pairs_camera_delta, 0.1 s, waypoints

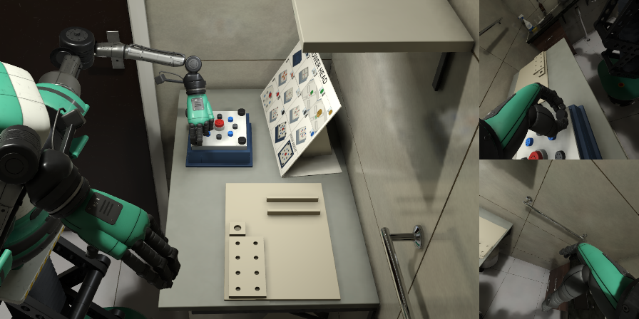R -151 138 733, -1 72 69, 98 14 -13, 96, tips 15 -12 123, 21 106 124, 4 106 125, -13 107 122, -28 104 102. L -135 -65 1605, -2 72 69, -20 -68 70, 17, tips 16 -30 124, 24 -60 125, 6 -63 125, -9 -40 61, -21 -39 55. Base. Camera 1154, 1 -72 -69

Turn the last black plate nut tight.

R: position x=+0 y=+1 z=+0 rotation rx=+0.0 ry=+0.1 rz=+0.1 thumb thumb_x=+0 thumb_y=+0 thumb_z=+0 | L: position x=+1 y=+0 z=-1 rotation rx=-0.7 ry=+25.0 rz=+24.2 grip=-14 thumb thumb_x=-1 thumb_y=-14 thumb_z=-4 index index_x=-1 index_y=+5 index_z=-2 middle middle_x=+0 middle_y=+7 middle_z=-3 ring ring_x=+0 ring_y=+0 ring_z=-2 little little_x=+0 little_y=+0 little_z=-1 | base forward=+0 left=+0 turn_left=+0.0
